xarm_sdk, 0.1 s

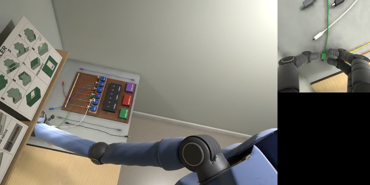R 657 -894 17, 0 0 -100, -41 91 0, 20, tips 0 -22 159, 15 20 161, -15 20 161. Base. Camera 505 -137 1557, -32 -45 -83, -90 42 12
arm.set_servo_cartesian([657.0, -893.7, 16.8, -179.9, 0.1, -156.0])
arm.set_gripper_position(110)
arm.move_thumb(0.0, -21.7, 158.7)
arm.move_index(15.2, 20.4, 160.5)
arm.move_middle(-15.2, 20.4, 160.6)
base.move(0.0, 0.0, 0.0)

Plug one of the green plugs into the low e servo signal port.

arm.set_servo_cartesian([652.3, -894.7, 14.2, -180.0, -0.4, -155.4])
arm.set_gripper_position(111)
arm.move_thumb(0.0, -21.6, 158.8)
arm.move_index(15.2, 19.9, 159.9)
arm.move_middle(-15.2, 20.7, 160.7)
